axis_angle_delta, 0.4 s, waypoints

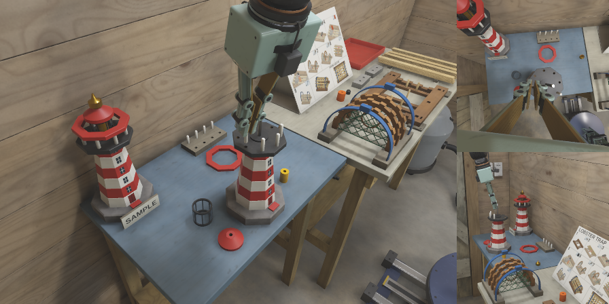R 716 631 284, 25 -6 -97, -25 -97 0, 6. Camera 374 1061 664, 52 -57 -64, -74 -67 0

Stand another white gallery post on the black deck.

position: 0.0 0.0 -0.5; rotation: 0.88 -0.40 0.26 0.1; gripper: 0.0
